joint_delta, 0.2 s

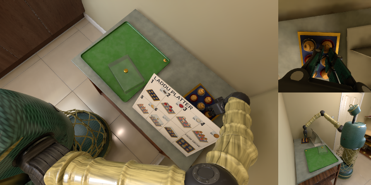R joints 141 42 -4 87 143 50 112, 729 -634 72, 1 0 -100, -88 48 -1, 16. Torso joints 598. Base. Camera 327 -379 930, 25 15 -96, 63 -78 4

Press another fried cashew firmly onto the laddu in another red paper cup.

R495502500501498494501494 B500500500
